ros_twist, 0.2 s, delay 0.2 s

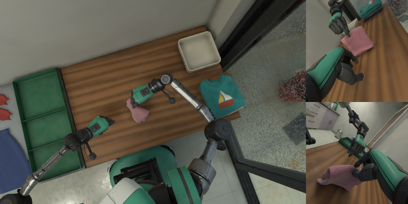R 477 -123 134, -10 45 -89, -16 87 46, 0, tips 15 37 125, 20 57 127, 7 45 63, -10 43 56, -22 42 51. L 426 41 87, 7 -20 -98, -36 91 -21, 20, tips 15 -22 124, 15 -72 125, 7 -43 74, -10 -40 66, -21 -39 59. Base. Camera 301 -155 1164, 16 -5 -99, -32 -95 0

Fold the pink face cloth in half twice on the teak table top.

right_twist: {linear: {x: 0.000, y: 0.000, z: 0.000}, angular: {x: 0.00, y: 0.00, z: 0.00}}
right_gripper: {position: 0.000}
right_thumb: {thumb_x: 0.000, thumb_y: 0.000, thumb_z: 0.000}
right_index: {index_x: 0.000, index_y: 0.000, index_z: 0.000}
right_middle: {middle_x: 0.000, middle_y: 0.000, middle_z: 0.000}
right_ring: {ring_x: 0.000, ring_y: 0.000, ring_z: 0.000}
right_little: {little_x: 0.000, little_y: 0.000, little_z: 0.000}
left_twist: {linear: {x: 0.000, y: 0.000, z: 0.000}, angular: {x: 0.00, y: 0.00, z: 0.00}}
left_gripper: {position: 0.020}
left_thumb: {thumb_x: 0.000, thumb_y: 0.000, thumb_z: 0.000}
left_index: {index_x: 0.000, index_y: 0.000, index_z: 0.000}
left_middle: {middle_x: 0.000, middle_y: 0.000, middle_z: 0.000}
left_ring: {ring_x: 0.000, ring_y: 0.000, ring_z: 0.000}
left_little: {little_x: 0.000, little_y: 0.000, little_z: 0.000}
cmd_vel: {linear: {x: 0.000, y: 0.000}, angular: {z: 0.00}}
